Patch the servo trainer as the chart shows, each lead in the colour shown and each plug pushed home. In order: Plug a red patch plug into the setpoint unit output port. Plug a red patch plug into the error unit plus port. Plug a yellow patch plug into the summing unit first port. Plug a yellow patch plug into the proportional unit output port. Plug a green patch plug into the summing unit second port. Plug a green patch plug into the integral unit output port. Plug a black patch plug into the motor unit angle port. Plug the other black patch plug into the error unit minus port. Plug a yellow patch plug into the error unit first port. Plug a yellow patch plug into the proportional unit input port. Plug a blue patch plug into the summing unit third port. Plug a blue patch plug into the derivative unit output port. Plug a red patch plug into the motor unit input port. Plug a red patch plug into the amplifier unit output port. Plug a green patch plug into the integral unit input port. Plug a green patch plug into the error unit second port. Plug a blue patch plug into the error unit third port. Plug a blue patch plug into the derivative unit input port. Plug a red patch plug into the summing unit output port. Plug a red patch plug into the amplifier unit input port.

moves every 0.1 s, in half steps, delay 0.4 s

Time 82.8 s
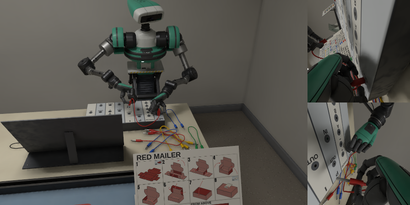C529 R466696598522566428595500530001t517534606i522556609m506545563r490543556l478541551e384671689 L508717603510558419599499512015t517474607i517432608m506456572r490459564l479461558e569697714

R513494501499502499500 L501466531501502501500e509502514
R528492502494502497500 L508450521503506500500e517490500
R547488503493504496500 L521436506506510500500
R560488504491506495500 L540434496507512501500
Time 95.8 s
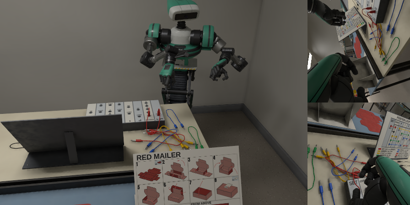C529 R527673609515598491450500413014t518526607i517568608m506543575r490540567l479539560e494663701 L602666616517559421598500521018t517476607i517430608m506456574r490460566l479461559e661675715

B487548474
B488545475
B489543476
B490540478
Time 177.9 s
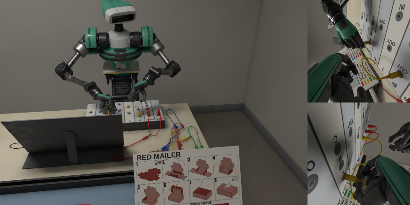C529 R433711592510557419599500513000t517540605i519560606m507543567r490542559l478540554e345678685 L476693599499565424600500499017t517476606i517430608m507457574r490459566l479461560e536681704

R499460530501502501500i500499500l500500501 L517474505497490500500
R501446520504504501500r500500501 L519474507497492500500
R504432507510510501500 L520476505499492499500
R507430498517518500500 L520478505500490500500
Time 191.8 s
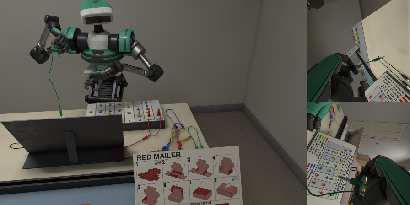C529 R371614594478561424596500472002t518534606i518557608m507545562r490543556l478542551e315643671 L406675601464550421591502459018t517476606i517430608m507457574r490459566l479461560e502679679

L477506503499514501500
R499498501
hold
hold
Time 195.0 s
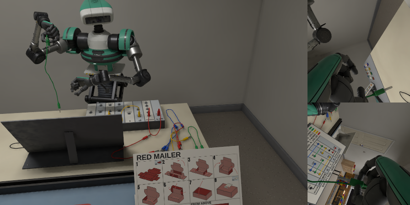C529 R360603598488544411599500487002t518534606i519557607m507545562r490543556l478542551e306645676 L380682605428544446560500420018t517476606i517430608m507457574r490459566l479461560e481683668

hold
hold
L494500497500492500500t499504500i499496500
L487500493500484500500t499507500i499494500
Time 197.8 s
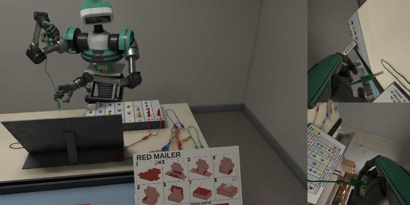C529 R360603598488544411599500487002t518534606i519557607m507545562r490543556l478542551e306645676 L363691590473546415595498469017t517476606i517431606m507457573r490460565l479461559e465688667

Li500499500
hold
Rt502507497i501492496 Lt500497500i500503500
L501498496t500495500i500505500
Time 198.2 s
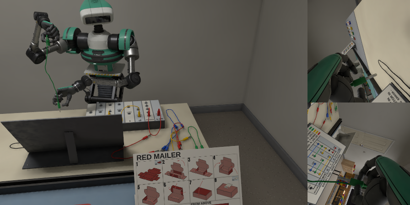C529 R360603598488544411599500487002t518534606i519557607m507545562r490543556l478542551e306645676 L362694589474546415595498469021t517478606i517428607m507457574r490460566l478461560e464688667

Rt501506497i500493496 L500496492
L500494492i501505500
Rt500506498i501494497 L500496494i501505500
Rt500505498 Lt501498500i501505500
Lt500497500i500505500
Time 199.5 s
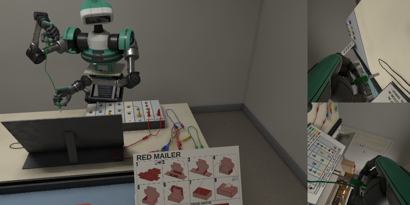C529 R360603598488544411599500487002t519533607i519557608m507545562r490543556l478542551e306646676 L362693587474546415595498469004t517468607i518443608m507457574r490460566l478461560e464687666

R494520500 Lt501489495i502511495m500500497r500500497l501499497
R489544497500498500500 L503500500m500500497r500500497
R483572495500496500500 L521498504m500500497r500500497l500500498
R483592495499494499500 L544494506i502511494m500500497r500500497l500500498
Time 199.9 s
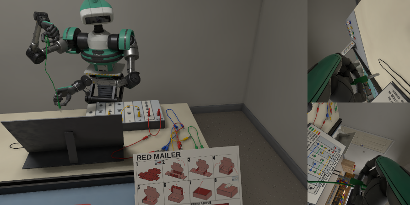C529 R360603598488544411599500487002t519533607i519557608m507545562r490543556l478542551e306646676 L362693587474546415595498469001t518467606i519444607m507457571r490460564l479461557e464687666

R487604496 L575490505500498500500
R494606497500496500500 L598486504499496501500m500500497r500499497l500499498
R500606497501496501500 L608480503
R504604496500496500500 L606474498499496501500e581488525
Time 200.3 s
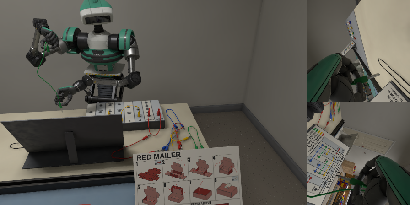C529 R357615597490544411599500488002t519533607i519557608m507545562r490543556l478542551e303652679 L365693588474546415595498469001t517466606i519444608m507457568r490460560l479460554e465687667

R506604497500496500500 L602466497m500499498r499499499l500499499e576484525
R507606496 L599458497500496500500
R511606497500498500500 L588444497500494503500
R513602498500496500500 L571432501500492503500r500499499
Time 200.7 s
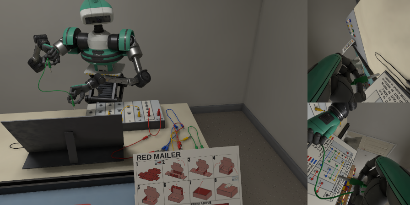C529 R356640596493544410600500492002t519533607i519557608m507545562r490543556l478542551e299669692 L388689589475545414596498472001t517466606i519444608m507457564r491459557l479459552e485686672

R510582498 L542434502
R507560498 L516444501500496500500
R504532498 L501468501
L500488500499498501500
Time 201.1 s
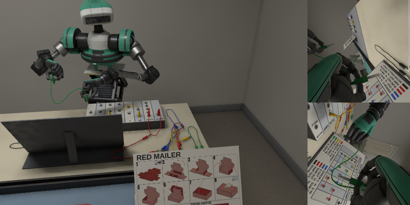C529 R358660596495544410600500494002t519533607i519557608m507545562r490543556l478542551e298677698 L405680589478544413597500475002t517466606i519444608m507456563r490458557l478458551e496682676

hold
hold
hold
hold
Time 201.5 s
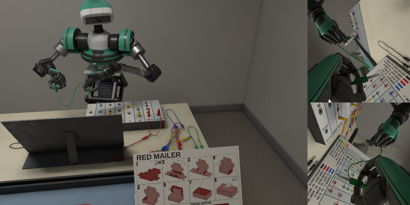C529 R360671595496544410600500495002t519533607i519557608m507545562r490543556l478542551e299681703 L408670589480544413597500477002t517466606i519444608m507456563r490458556l478458551e500678675

hold
L499500501
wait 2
L500500500
hold
B498502504
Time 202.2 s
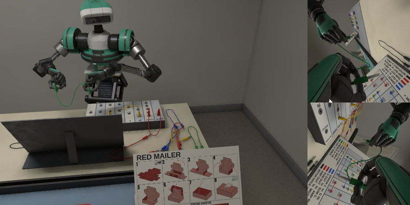C529 R360671595496544410600500495002t519533607i519557608m507545562r490543556l478542551e299681703 L409671589480544412597500478002t517466606i519444608m507456563r490458556l478458551e500678675

Rt499505497 B493509516
R503498503 B485519532
B478527546
B474531555
B472532558
B474530555
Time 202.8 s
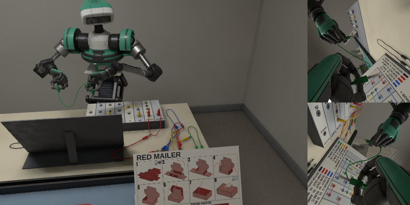C529 R366671595499544410600499498002t518533607i519557608m507545562r490543556l478542551e301681702 L415671590483544412598500481002t517466606i519444608m507456563r490458556l478458551e502678678

B479525546
B486517531
L494502495501500499500 B493508514
hold
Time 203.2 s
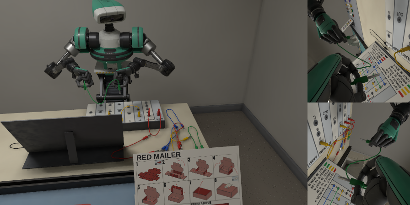C529 R405670601513544411599500514002t518533607i519557608m507545562r490543556l478542551e321681696 L454671604497544410600501497002t517466606i519444608m507456563r490458556l478458551e524678702

L491500495
hold
hold
hold
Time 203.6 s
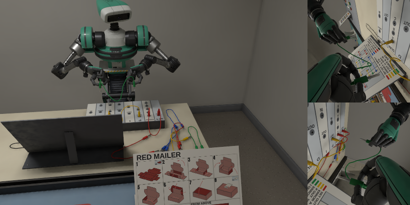C529 R422670606519544412598501521002t518533607i519557608m507545562r490543556l478542551e334681693 L471670613503544410600500504002t517466606i519444608m507456563r490458556l478458551e535678719

hold
hold
hold
hold
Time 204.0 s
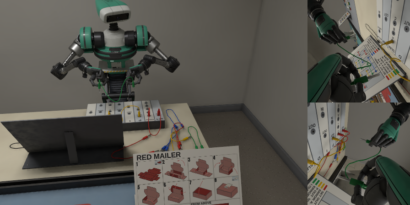C529 R421670606519544412598500522002t518533607i519557608m507545562r490543556l478542551e334681693 L470671612504544410600500504002t517466606i519444608m507456563r490458556l478458551e535678719

hold
R500510497504498501500 L490512496499498501500
R498524493509496503500 L480528489499496501500
R495540487516496504500 L473552485499494501500
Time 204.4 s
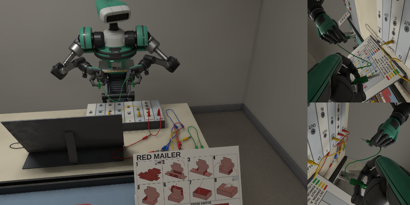C529 R421671606519544412598500522002t518533607i519557608m507545562r490543556l478542551e334681693 L470671612504544410600500504002t517466606i519444608m507456563r490458556l478458551e535678719

R497552486518494504500 L471568484497494503500
R498556487518494504500 L478578488497494503500
R500556492517494505500 L484580493499496504500
R501558496516496504500 L490582496499496504500
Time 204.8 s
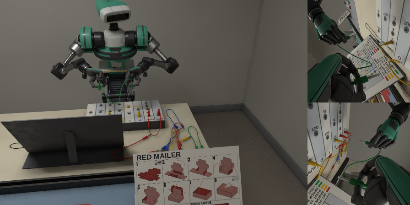C529 R421674605520548414597500523002t518533607i519557608m507545562r490543556l478542551e334681693 L467674611505543410600501506002t517466606i519444608m507456563r490458556l478458551e533680718

R500556497513496504500 L494580497499496501500
R499546499511496503500 L496566499497496500500
R499532499509498503500 L497546500
R500518500 L499526501
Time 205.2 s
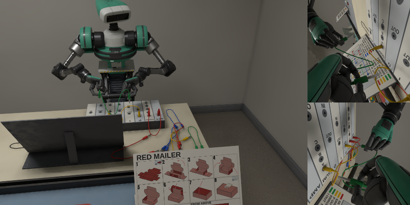C529 R420687603522559423596500527002t518533607i519557608m507545562r490543556l478542551e336681691 L463691608507543410599504510002t517466606i519444608m507456563r490458556l478458551e528687720

hold
hold
hold
hold
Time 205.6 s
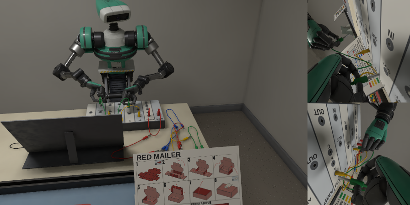C529 R420696602522565428596500529002t518533607i519557608m507545562r490543556l478542551e338683691 L462704608509541409599504512002t517466606i519444608m507456563r490458556l478458551e525691724

hold
L501498501
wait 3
L499506499
L497512497501500499500
L499514499
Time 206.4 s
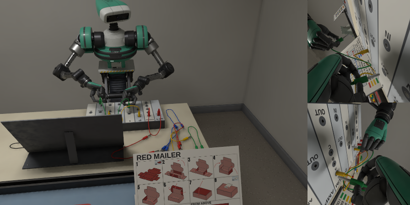C529 R420696602522565428596500529002t518533607i519557608m507545562r490543556l478542551e338683691 L462704608509541409599504512002t517466606i519444608m507456563r490458556l478458551e525691724

L500510500
L500512500
L500512500
hold
L499502501
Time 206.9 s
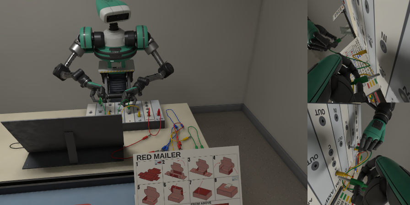C529 R420696602522565428596500529002t518533607i519557608m507545562r490543556l478542551e338683691 L462706608509542410599503512002t517466606i519444608m507456563r490458556l478458551e524692724

hold
hold
L500502500514500502500t502488493i503513492r500499500
L500506500527500503500t502484491i503516489e495492479
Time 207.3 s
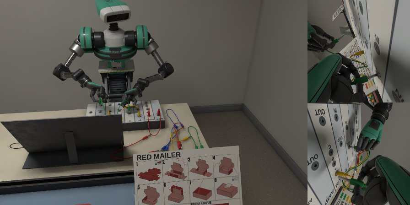C529 R420696602522565428596500529002t518533607i519557608m507545562r490543556l478542551e338683691 L462708608509542410599503512002t517466606i519444608m507456563r490458556l478458551e524692724

L501508499527500503500
L500512500520500502500t502483490i504518488m500499500
L501514501513500501500i503518489
L501516501
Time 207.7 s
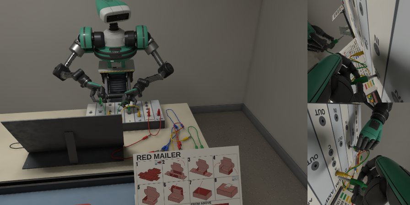C529 R420696602522565427596500529002t518533607i519557608m507545562r490543556l478542551e338683691 L462709608509545411599504512002t517466606i519444608m507456563r490457556l478458551e524691723

L501520501
L500520503t503482489i504518488
L500524503
L500526500
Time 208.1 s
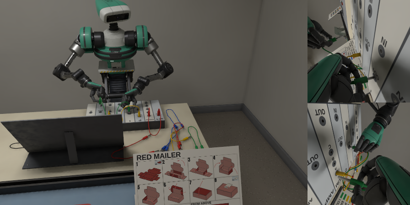C529 R420696602522565427596500529002t518533607i519557608m507545562r490543556l478542551e338683691 L462711608508558419599504513002t516466606i519444608m507455563r490457556l478458551e523690720

L501530501
L501532501
L500528500
L499524501
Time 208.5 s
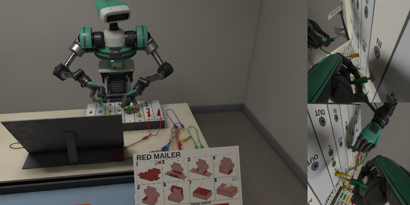C529 R420696603522565427596500529002t518533607i519557608m507545562r490543556l478542551e338683691 L462713608508558419599504513002t516466606i518444608m507455563r490457556l478458551e523690720

L499524501
L499526501
hold
L500524500
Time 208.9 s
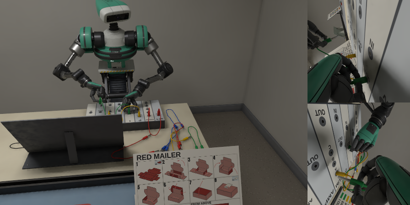C529 R420696603522565427596500529002t518533607i519557608m507545562r490543556l478542551e338683691 L462715608508558419599504513002t516466606i518443608m507455563r490457556l478458551e523691721

L500516500
L500508500
L499506501
hold
hold
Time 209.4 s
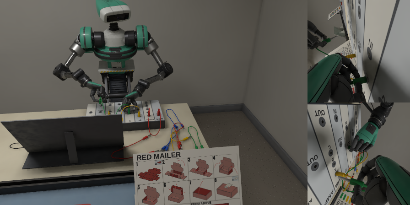C529 R420696603522565427596500529002t518533607i519557608m507545562r490543556l478542551e338683691 L462716608508558419599505513002t515466606i518443608m507455563r490457556l478458551e523691720

hold
Lt504483490
Lt504488495i503512492m500501502r500501502l501501501
Lt502499498i500499497m500502507r500504504l501503503
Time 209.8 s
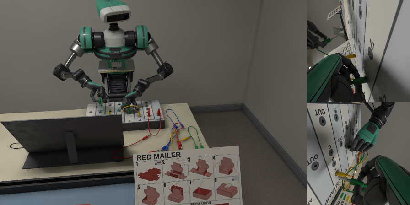C529 R420696603522565427596500529002t518533607i519557608m507545562r490543556l478542551e338683691 L462715608508558419599504513002t515466606i518443609m507455563r490457556l478458551e523691720

Lt502506501i499490499m499500508r500502508l501502507
L500508500t502508501i499489500m499500509r500501507
Lt502508501i499490501r500500506l500500504
Lt500504500i499497500r500500504
Lt500501500r500500504l500500501
Lt499499500i500501500l500500501
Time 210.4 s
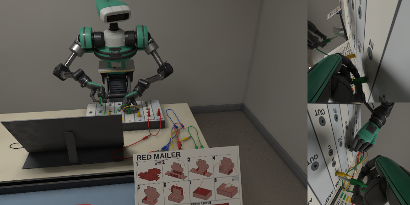C529 R420696603522565427596500529002t518533607i519557608m507545562r490543556l478542551e338683691 L462716608508559419599504513004t516467606i518440607m507456569r490460561l479461555e523691720

Lr499499502
L500500500m501501501
L499496507
L498492514
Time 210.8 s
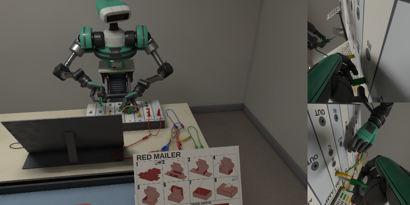C529 R420696603522565427596500529002t518533607i519557608m507545562r490543556l478542551e338683691 L462716608508559419599504512015t517474607i517432608m506456574r490460567l479461559e523691721

L498486526r500499500
L497482533m499499500r500500499
R510494501499500499500 L498470531501502499500r500500498
R520488499493504496500 L501454523501506499500
R534486499487508493500 L510438507504510498500
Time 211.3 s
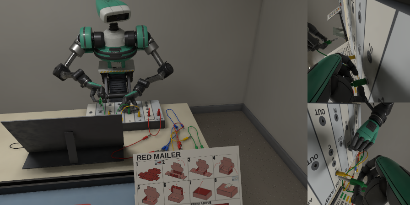C529 R420696602522565428596500529002t518533607i519557608m507545562r490543556l478542551e338683691 L461715611508558419599504513014t517474607i517432608m507457575r490459568l479461560e524691723

R541490500483512492500 L521430492507514498500
R541504500480514489500 L540436478510516498500
R537522502478514488500 L553454470511518497500
R527536501480514489500t500507497i501492496m500500501 L550474470508514497500
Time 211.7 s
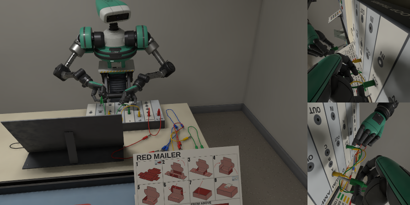C529 R424694602521561424596499526002t518533607i519557608m507545562r490543556l478542551e340684691 L462706616505560420600503509014t517473607i517432608m506456575r490459566l479461560e528688724

R518544501481512491500t500508497i501491495 L540490478504510498500
R509542503486508492500t500507497i501493496 L522498488
R503532503490506496500t500505498
R500516500t501505498i501494497
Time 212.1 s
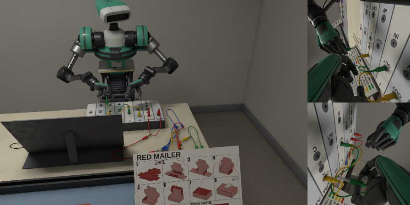C529 R431696602518550415598495518002t518533607i519557608m507545562r490543556l478542551e343689695 L470696611498564423600501498014t517473607i517432608m506456575r490459566l479461560e532681718

L500500500
R500500500
hold
L500500500
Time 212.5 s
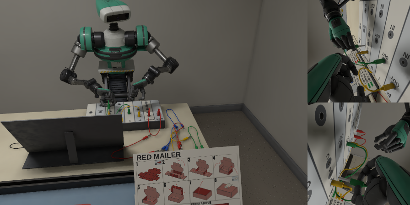C529 R433704602515541410599492513002t517533607i519557608m507545563r490543556l478542551e345695701 L474696609496565424600500495014t517473607i517432608m506456575r490459566l479461560e533679717

hold
L500500500
L500502500
hold
L500500500
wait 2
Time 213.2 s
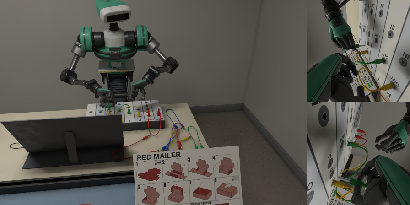C529 R433704602515541410599492513002t518533607i519557608m507545563r490543556l478542551e346695701 L474696609496565424600500495014t517473607i517432608m506456575r490459566l479461560e533679717

R500504503501500501500
R500508506506500503500
R500510506507500504500
R502510504507500507500
R501510501
R500510500
R500512500
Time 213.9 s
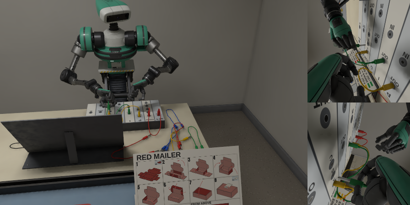C529 R433705603515543411599493513002t518533607i519557608m507545563r490543556l478542551e346695701 L474696609496565424600500495014t517473607i517432608m506456575r490459566l479461560e532679716

R499512501
hold
R500502500
hold
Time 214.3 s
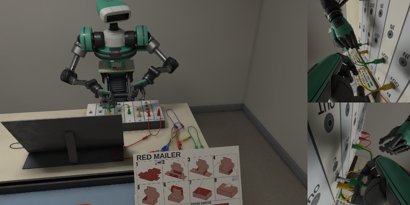C529 R433707603513546412599496513002t518533607i519557608m507545563r490543556l478542551e346695701 L474696609496565424600500495014t517473607i517432608m506456575r490459566l479461560e532679716

hold
hold
R500504500513500501500t500506497
R500508500526498502500t501508496i502492495
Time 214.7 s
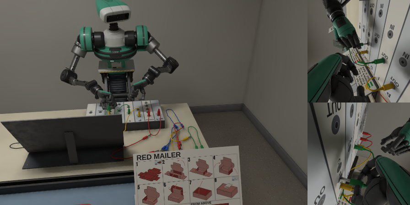C529 R433709603513546412599496513002t518533607i519557608m507545563r490543556l478542551e346696701 L474696609496565424600500495014t517473607i517432608m506456575r490459566l479461560e532679717

R500508500520498502500
R500510500510500501500
R499514501t500509496i501491495
R499518501t501511495i501489494
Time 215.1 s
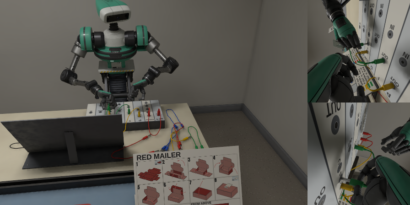C529 R433710603513549414599495513002t518533607i519557608m507545563r490543556l478542551e346695700 L474696609496565424600500495014t517473607i517432608m506456575r490459566l479461560e532679717

R500518500t501513494i502488493
R500520500t502514493i503486492
R499522501t503516491i503485490e504508507
R497526500t503518490i503483490e506508508
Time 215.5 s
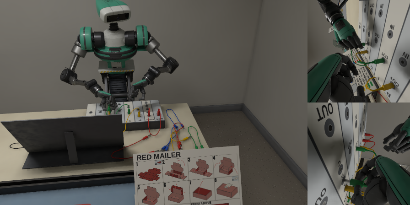C529 R433712603513557419599495512002t517534606i518557607m507545563r490543556l478542551e347694698 L474696609496565424600500495014t517473607i517432608m506456575r490459566l479461560e533679717

R499528499t504518490
R499526499
R500524500i503483489
R500524500
